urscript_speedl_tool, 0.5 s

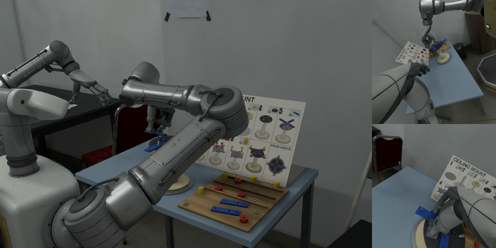R -123 424 1216, -21 98 0, 63 13 76, 6, tips 17 35 123, 18 66 124, 7 48 68, -11 46 61. L -412 377 1430, 0 100 0, -93 0 38, 104, tips 6 35 118, 25 -136 118, 7 -137 118, -12 -138 114. Base. Camera 611, -1 31 95, 100 5 0

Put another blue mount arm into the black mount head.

speedl(in_tool([-0.003, 0.000, 0.015, -0.30, 0.00, -0.05]), a=5) # right
rq_move(255) # right
set_thumb([0.000, 0.000, 0.000]) # right
set_index([0.000, 0.000, 0.000]) # right
set_middle([0.000, 0.000, 0.000]) # right
set_ring([0.000, 0.000, 0.000]) # right
speedl(in_tool([0.000, 0.000, 0.000, 0.00, 0.00, 0.00]), a=5) # left
rq_move(0) # left
set_thumb([0.000, 0.000, 0.000]) # left
set_index([0.000, 0.000, 0.000]) # left
set_middle([0.000, 0.000, 0.000]) # left
set_ring([0.000, 0.000, 0.000]) # left
set_base([0.000, 0.000, 0.000])
